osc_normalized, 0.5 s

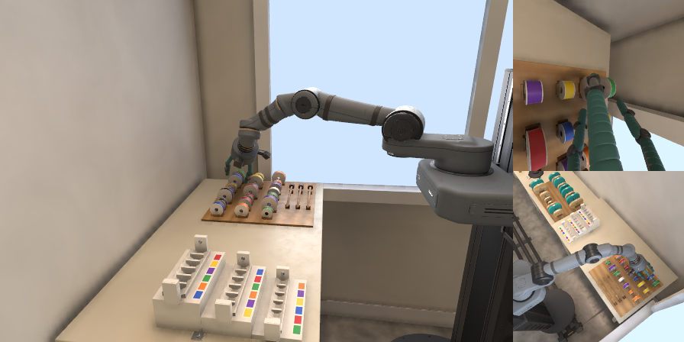R 783 -349 71, 31 -58 -75, 69 -41 60, 81. Base. Camera 429 1013 556, 19 -93 -32, -98 -19 -3

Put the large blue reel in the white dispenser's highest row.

[0.042, -0.082, -0.105, 0.000, 0.000, 0.000, -0.26, 0.000, 0.000, 0.000]
